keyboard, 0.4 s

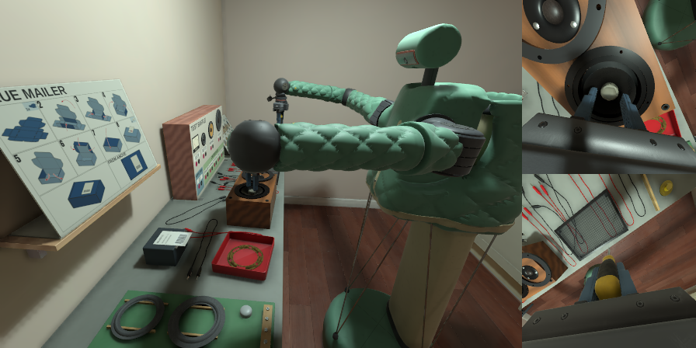R 116 306 1483, 0 100 -1, 46 1 89, 29. L -36 490 998, 0 100 0, 60 0 -80, 43. Base. Camera 1443, 0 40 92, 100 -1 0

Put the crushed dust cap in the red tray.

R> x10 L> f16 s1
